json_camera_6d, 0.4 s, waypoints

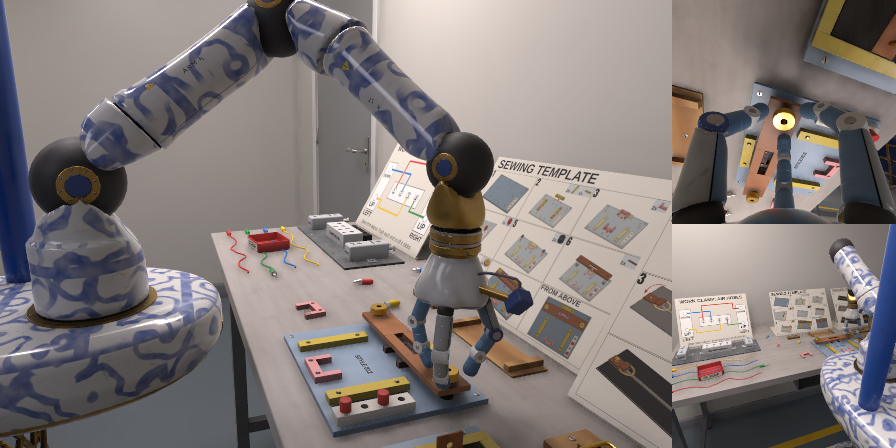R 140 178 609, 0 97 22, -99 2 -11, 41, tips 0 -28 147, 25 14 146, -25 14 146. Base. Camera 360, 0 -97 -22
{"arm": {"position": [0.140, 0.178, 0.609], "rotation": [0.116, 0.221, -0.968, -0.993, 0.024, -0.113], "gripper": 0.041, "thumb": [0.000, -0.028, 0.147], "index": [0.025, 0.014, 0.146], "middle": [-0.025, 0.014, 0.146]}, "base": [0.000, 0.000, 0.000]}

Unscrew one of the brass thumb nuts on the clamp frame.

{"arm": {"position": [0.140, 0.180, 0.610], "rotation": [0.121, 0.221, -0.968, -0.993, 0.025, -0.119], "gripper": 0.028, "thumb": [0.000, -0.021, 0.147], "index": [0.020, 0.011, 0.146], "middle": [-0.020, 0.012, 0.146]}, "base": [0.000, 0.000, 0.000]}
